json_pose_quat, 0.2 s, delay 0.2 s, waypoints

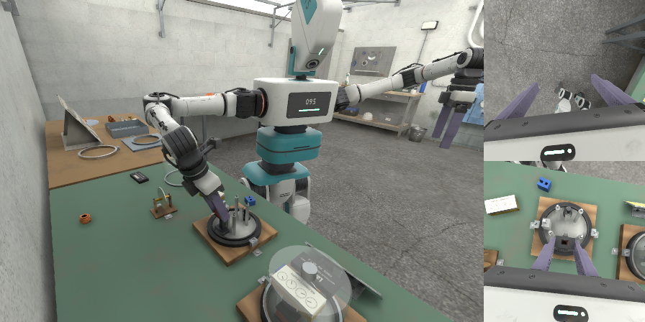R 335 -433 956, -11 39 -91, 96 26 0, 43. L 445 347 1134, 0 0 -100, 60 -80 0, 128. Base. Camera 847 -602 1363, -83 38 -41, 40 92 3
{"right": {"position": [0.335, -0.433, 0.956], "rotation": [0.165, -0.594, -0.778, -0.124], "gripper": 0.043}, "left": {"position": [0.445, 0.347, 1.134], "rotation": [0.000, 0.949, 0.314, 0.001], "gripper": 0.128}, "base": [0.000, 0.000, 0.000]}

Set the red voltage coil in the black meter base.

{"right": {"position": [0.334, -0.432, 0.953], "rotation": [0.164, -0.598, -0.774, -0.125], "gripper": 0.033}, "left": {"rotation": [-0.001, 0.951, 0.309, 0.000]}}
